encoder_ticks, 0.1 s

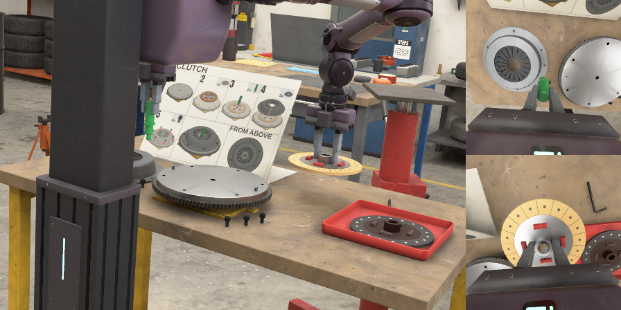R joints 86 43 -109 94 -69 -5 -39, 482 -213 914, 1 0 -100, 0 -100 0, 36. L joints 106 50 -122 143 -69 -9 -1, 275 175 987, 0 0 -100, 1 -100 0, 21. Torso joints 824. Base. Camera -998 -848 1296, 83 50 -24, 54 -84 9
3031,2533,811,3119,1265,1993,1603,36,3257,2616,656,3676,1258,1942,2035,21,824,0,0,2048

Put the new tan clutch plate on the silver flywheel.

3016,2581,818,3261,1252,1939,1688,0,3256,2616,656,3676,1258,1940,2035,0,824,0,0,2048
